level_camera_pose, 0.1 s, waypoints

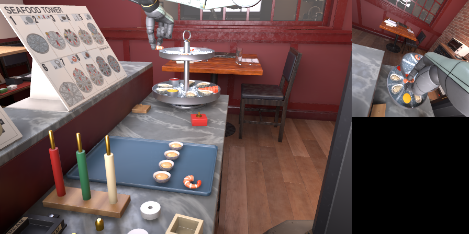R -77 132 1148, -10 98 15, 61 -6 79, 1, tips 20 41 149, 22 70 151, 8 53 82, -13 50 73. Base. Camera 404, 0 36 93, 100 0 0
R481533537490598515561494579001t500500500i500500500m500500500r500500500 B500500500

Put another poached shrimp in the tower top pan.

R483532545490598515565495576000t501505499i500496498
